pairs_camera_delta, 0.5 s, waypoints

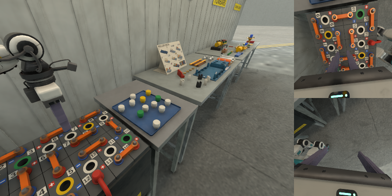R 492 99 315, 0 84 54, 99 -7 11, 128. L -296 94 426, 0 84 54, 73 37 -57, 30. Base. Camera 463, 0 -84 -54

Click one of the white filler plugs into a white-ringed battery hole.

R: position x=-1 y=+0 z=+1 | L: position x=-1 y=+1 z=+0 rotation rx=+0.1 ry=+0.0 rz=+0.0 | base forward=+0 left=+0 turn_left=+7.7
